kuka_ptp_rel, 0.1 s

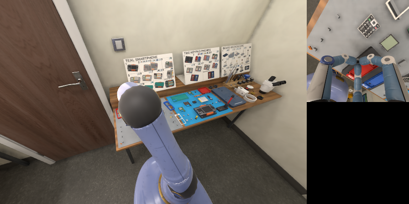R joints -47 23 -37 114 17 50 75, 450 111 44, 0 -1 -100, 27 -96 0, 8, tips 0 -12 132, 10 7 132, -10 6 132. Torso joints 381. Base. Camera 18 124 647, 69 -23 -69, -32 -95 0

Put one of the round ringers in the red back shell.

PTP_REL {A1 1.97, A2 0.60, A3 0.13, A4 0.09, A5 0.58, A6 -0.56, A7 -2.25}
GRIP(4.8)
